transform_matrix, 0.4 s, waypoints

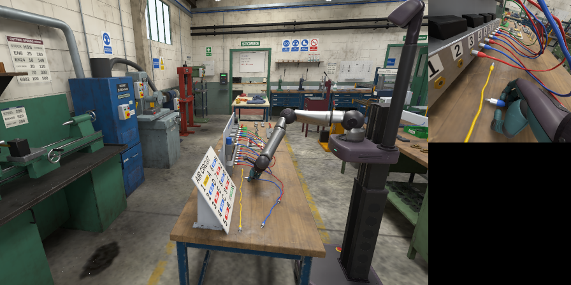R 620 -42 -4, 39 -7 -92, -16 -99 0, 11, tips 18 28 106, 18 65 108, 6 43 74, -10 40 66, -21 39 60. Base. Camera 631 1364 709, 14 -94 -31, -99 -15 -2
matrix: 0.906 -0.165 0.390 0.620 -0.150 -0.986 -0.068 -0.042 0.396 0.003 -0.918 -0.004; gripper: 0.011; thumb: 0.018 0.028 0.106; index: 0.018 0.065 0.108; middle: 0.006 0.043 0.074; ring: -0.010 0.040 0.066; little: -0.021 0.039 0.060
base: 0.000 0.000 0.000

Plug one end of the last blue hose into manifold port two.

matrix: 0.907 -0.164 0.389 0.620 -0.150 -0.986 -0.067 -0.042 0.394 0.002 -0.919 -0.006; gripper: 0.000; thumb: 0.020 0.050 0.095; index: 0.022 0.044 0.096; middle: 0.006 0.043 0.070; ring: -0.010 0.040 0.062; little: -0.020 0.039 0.057
